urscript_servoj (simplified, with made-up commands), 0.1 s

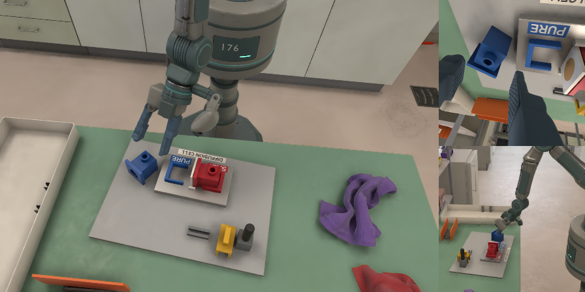R joints 20 44 125 17 -21 -10, 539 -217 112, 45 -28 -85, 48 88 -4, 59. Torso joints 313. Camera 970 -149 760, -56 9 -83, 6 100 7
servoj([0.3540, 0.7654, 2.1826, 0.3010, -0.3750, -0.1758])
rq_move(88)
set_torso([0.313])

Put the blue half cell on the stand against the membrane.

servoj([0.3365, 0.7811, 2.1451, 0.5549, -0.3465, -0.2600])
